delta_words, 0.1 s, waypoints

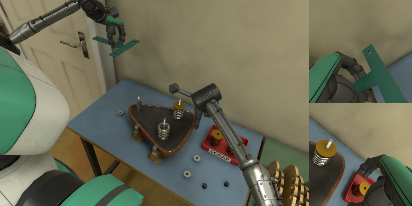R 181 541 488, -1 100 -1, 49 1 87, 60, tips 15 9 125, 24 84 125, 6 84 125, -10 40 66, -22 40 59. L -152 396 784, 0 100 0, -53 0 -85, 24, tips 15 -28 124, 23 -67 125, 7 -67 125, -10 -43 56, -22 -42 51. Base. Camera 1514, 2 69 73, 100 -2 0

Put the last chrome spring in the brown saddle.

R right 46 down 27 away 5 cw 3 close 1t500500500i500500500m500500500r500500500l501500501 L up 2 tipaway 0 close 14t502475491i498514496m499512495r500500500l501501501 B500500500
